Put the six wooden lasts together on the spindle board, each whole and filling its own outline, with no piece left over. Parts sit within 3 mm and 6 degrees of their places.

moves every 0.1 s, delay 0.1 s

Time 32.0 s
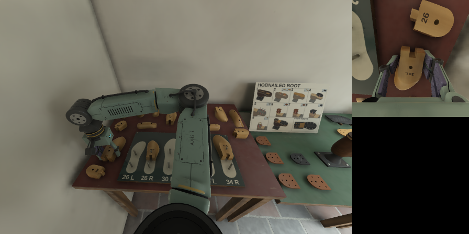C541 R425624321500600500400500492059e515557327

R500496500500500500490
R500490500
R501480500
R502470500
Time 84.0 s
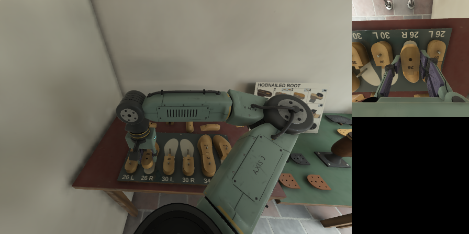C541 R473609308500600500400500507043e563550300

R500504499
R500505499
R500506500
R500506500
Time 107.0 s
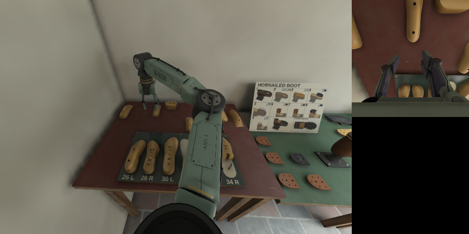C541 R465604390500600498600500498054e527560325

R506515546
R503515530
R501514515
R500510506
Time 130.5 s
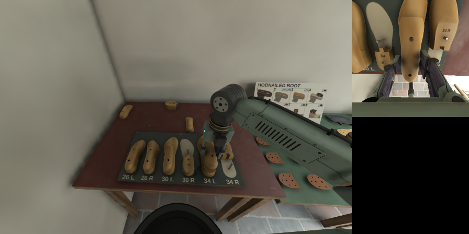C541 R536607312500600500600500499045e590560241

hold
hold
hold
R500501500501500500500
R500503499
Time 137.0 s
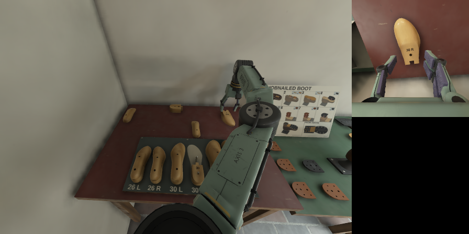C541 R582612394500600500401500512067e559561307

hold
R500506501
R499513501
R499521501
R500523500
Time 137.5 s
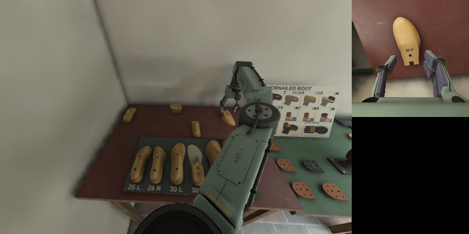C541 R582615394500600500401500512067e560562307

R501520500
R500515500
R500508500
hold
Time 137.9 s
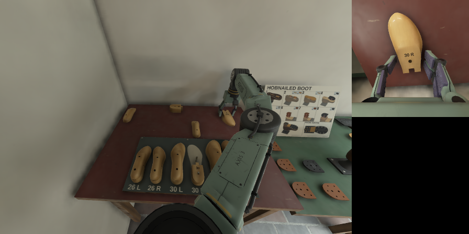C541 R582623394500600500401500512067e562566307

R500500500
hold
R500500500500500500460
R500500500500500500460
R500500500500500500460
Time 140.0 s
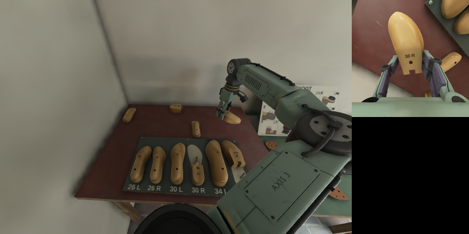C541 R565605371500600501426501433055e576550282

R470493459499455501500e512499471
R469494458499454500500e512504473
R470495458499455500500e511505475
R470496459499455501500e510507477
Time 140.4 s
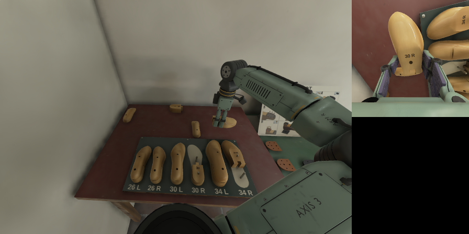C541 R551602352501600501490501401055e583550266

R469497459499455501500e509508479
R469497458499454501500e508511482
R470498459499455501500e508513484
R470499459499455501500e507515488
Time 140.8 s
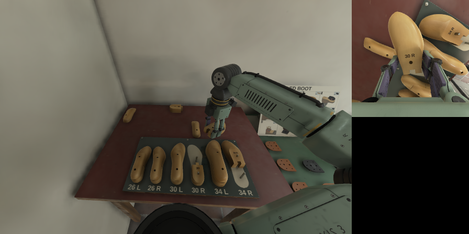C541 R540601337500600500544500410055e585552259

R469501459500455500500e507517491
R470503460500457500500e504508490
R474508465499462501500e502500488
R480512472499469501500e502503492
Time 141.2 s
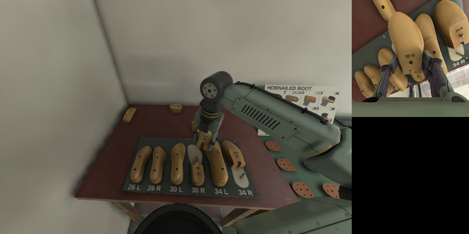C541 R528601320501600501589500454055e588557254

R488515485499482501500e503509498
R495515495
R499511500
R500506500
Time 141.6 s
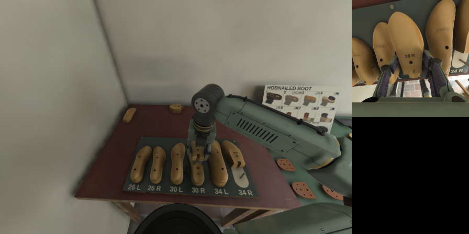C541 R522607312500600500598500481055e589559253

hold
hold
hold
R501500499501499500500
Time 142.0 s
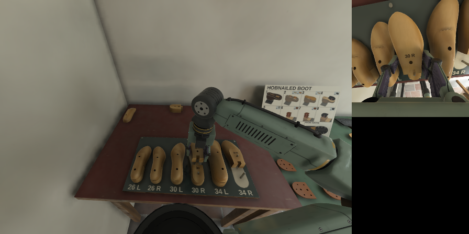C541 R522609312500600499598500481055e589560253

R502501499
R501502499500499500500
R500502500
R500503500
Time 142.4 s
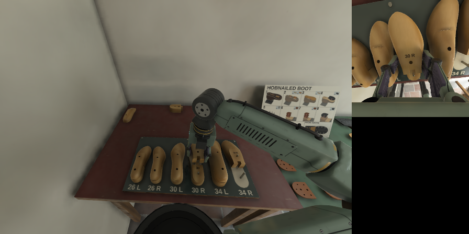C541 R523609312500600500598500482055e589561252

R500505500
R500506500
R500506500
R500504500
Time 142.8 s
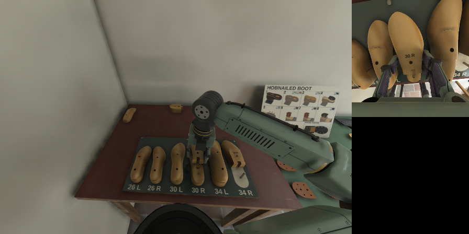C541 R523611312500600500598500482055e589562252

R500503500
R500501500
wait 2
R500501500
R500502500
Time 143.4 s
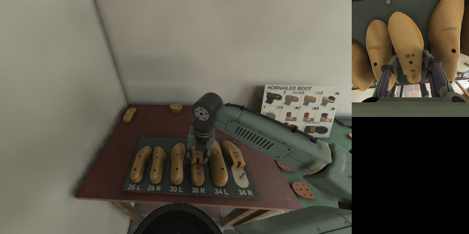C541 R523613312500600500598500482055e590563252

R500502500500502500500
R500501500500503500500
R501500500500498500500
R501500500500493500500e501502499
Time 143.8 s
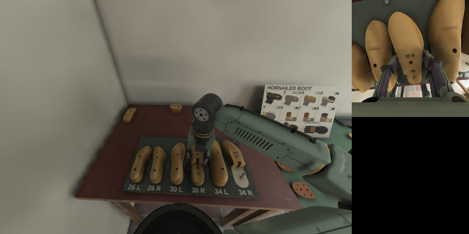C541 R523613312500600500598500480055e590563252

R500501500
R500503500501501500500
R500508500
R500512500500502500500
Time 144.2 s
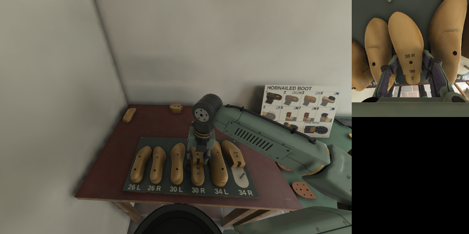C541 R523614312500600500599500485055e590564252

R500514500e500503501
R500513500500501500500
R500509500
R500505500
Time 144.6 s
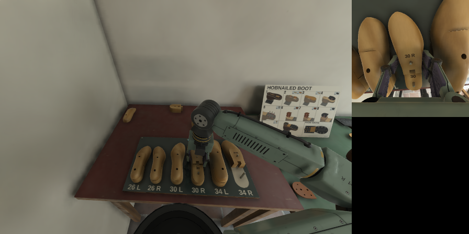C541 R523619312500600500599500483055e590566252

R500502500
hold
hold
R500501500500500500510
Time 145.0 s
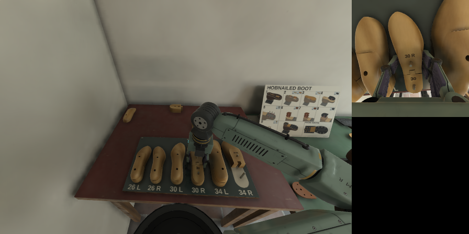C541 R523621312500600500599500483055e590567252

hold
R500500500
hold
hold
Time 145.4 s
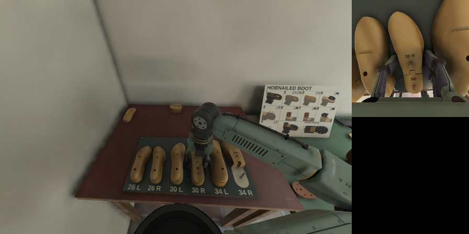C541 R523621312500600500599500483065e590567252

hold
R500493500
R500484500
R500471501e497484500
R500462502e496480501
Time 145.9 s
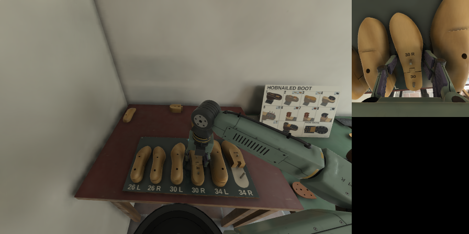C541 R523618312500600500598500483065e590566252

R501463508500499500500e495482506
R503470519500498500500e494486514
R505481536499497500500e493491527
R507489552500496500500e491496538
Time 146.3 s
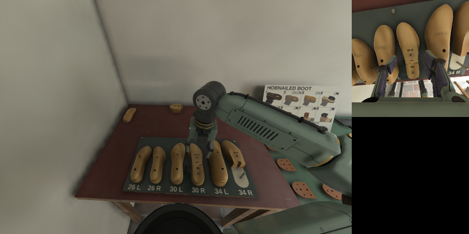C541 R524603315500600500599500484065e588558254

R508497561500495500500e489499543
R508502565500494500500e486501545
R508508565501494500500e484504544
R508512561501495499500e484507540
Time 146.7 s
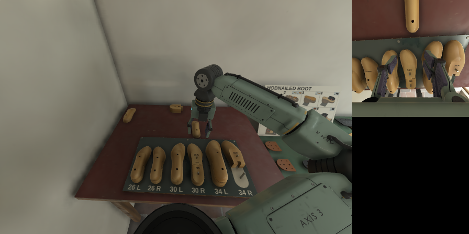C541 R527601339499600499600501491065e584558271

R508516552501496499500e486509533
R506519540501496499500e489511525
R503520525e495512514
R501516511e499508505
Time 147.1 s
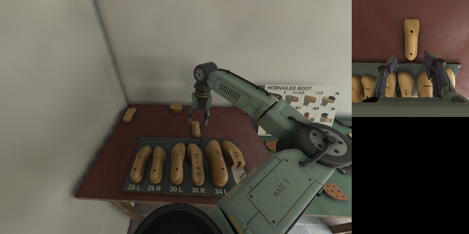C541 R530607362500600499600500498065e577562287

R500511503
R500506500501500500500
R500503500
hold
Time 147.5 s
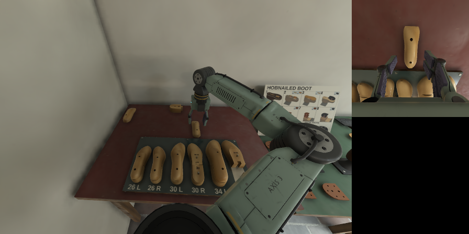C541 R530611363500600499600500498065e577563288

hold
R500507500500500500489
R500515500
R501523500
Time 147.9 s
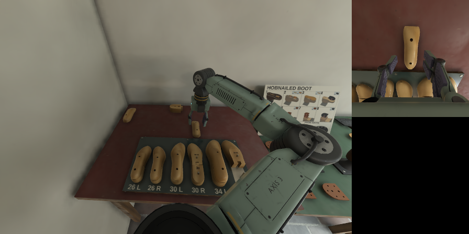C541 R530613363500600500600500498061e577564288

R501525500e502510500
R500523499
R500516499
R500508500
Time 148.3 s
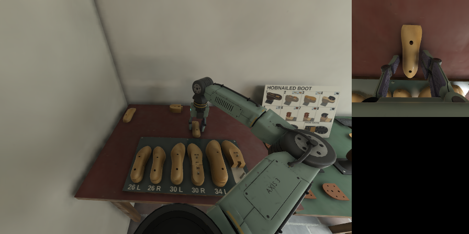C541 R530623363500600500600500498054e578568287

hold
R500500500
hold
R500500500500500500460
R500500500500500500460
R500500500500500500460
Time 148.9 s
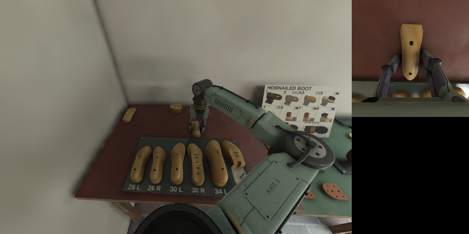C541 R530624363500600500600500498054e578570287

R500500500500500500460
R500500500500500500460
R500500500500500500490
R500499500500500500490
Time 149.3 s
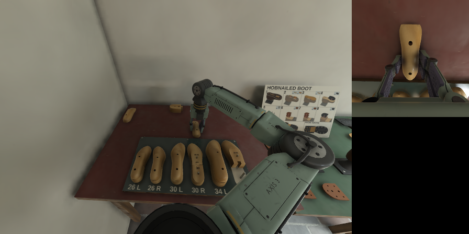C541 R530624363500600500600500498042e578570287

R500493500500500500490
R500484500
R500473498e498485499
R499466493e499480495
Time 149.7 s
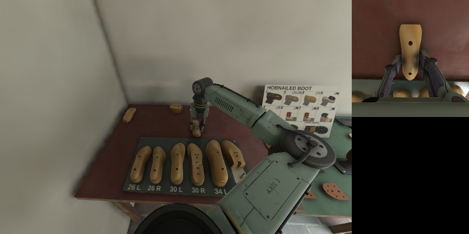C541 R530620363500600500600500498042e578567287

R497467478e505482485
R495472461e511487474
R494478446e515490465
R493483438e516492459
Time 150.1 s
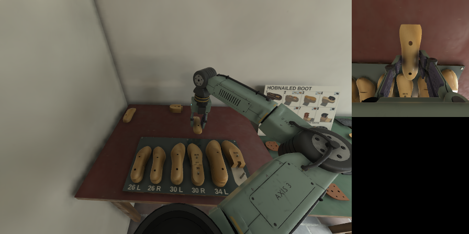C541 R529608355500600500600500498042e580562281

R492487434e515493456
R492491433e513497456
R492495433e512501455
R492499434e510504455
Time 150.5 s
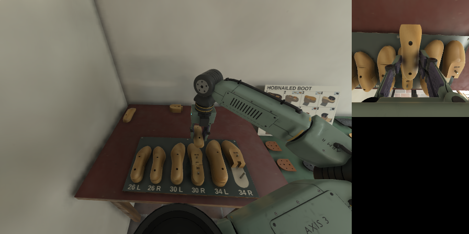C541 R526602329500600501600500498042e586559263

R493505444e508507461
R494511456e506509469
R496515474e504510482
R498515489e503509492
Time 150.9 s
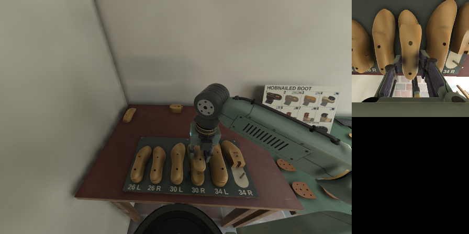C541 R523604305500600501600500498042e590561247

R499511498e502505498
R500506500
R500503500
hold
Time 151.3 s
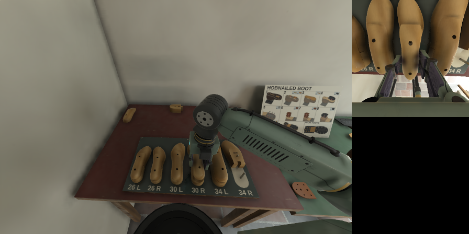C541 R523609302500600500600500498042e590563245

hold
hold
R500501500500501500500
R501503499501502500500
R501505499
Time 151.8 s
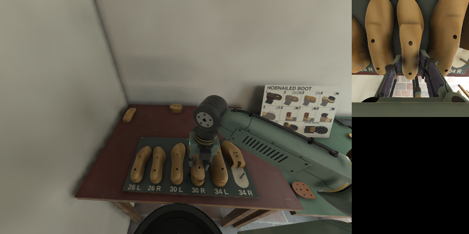C541 R523609302500600500600500497042e590564245

R500506500
R500507500
R500507500
R500506500
